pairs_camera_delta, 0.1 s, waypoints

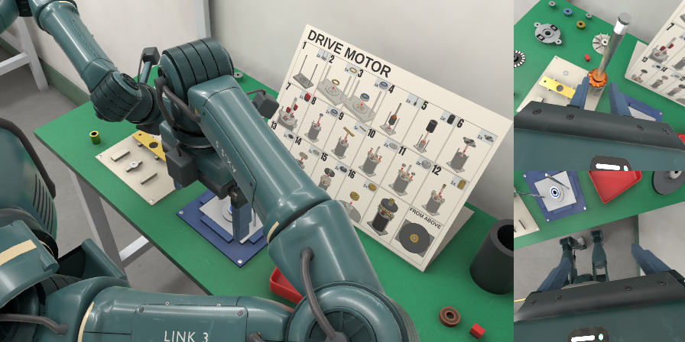R -62 43 668, 0 69 73, 70 52 -49, 110. L -144 -106 981, 35 4 93, 87 35 -35, 36. Base. Camera 1587, 0 -69 -73

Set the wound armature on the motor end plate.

L: position x=+0 y=+0 z=+0 | base forward=-1 left=+0 turn_left=+0.0
